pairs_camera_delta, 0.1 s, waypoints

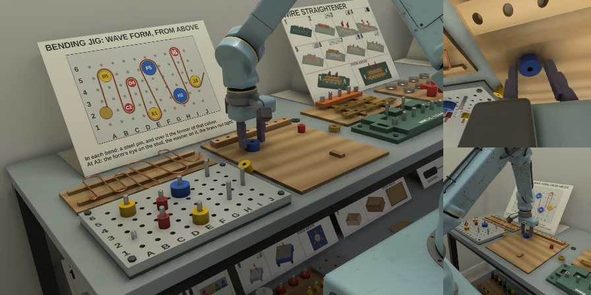R 50 -13 940, 7 93 36, 80 -27 54, 41. Camera 368, -6 -93 -37

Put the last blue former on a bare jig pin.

position x=+3 y=+6 z=+4 rotation rx=+0.0 ry=+0.4 rz=+0.1
